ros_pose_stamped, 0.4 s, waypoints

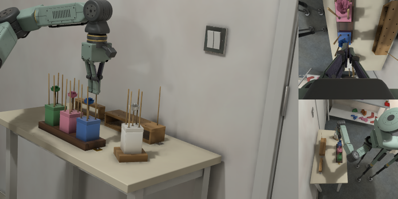R 581 -98 193, 2 -1 -100, 100 2 2, 2. Base. Camera -317 -1263 520, 68 69 -23, 72 -68 8
pose: {position: {x: 0.5813, y: -0.0982, z: 0.1934}, orientation: {x: 0.701, y: 0.713, z: 0.006, w: 0.010}}
gripper: {position: 0.0025}
base: {forward: 0.0000, left: 0.0000, turn_left: 0.000}

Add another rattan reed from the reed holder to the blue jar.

pose: {position: {x: 0.5812, y: -0.0989, z: 0.1880}, orientation: {x: 0.701, y: 0.713, z: 0.006, w: 0.011}}
gripper: {position: 0.0000}
base: {forward: -0.0002, left: 0.0001, turn_left: 0.000}
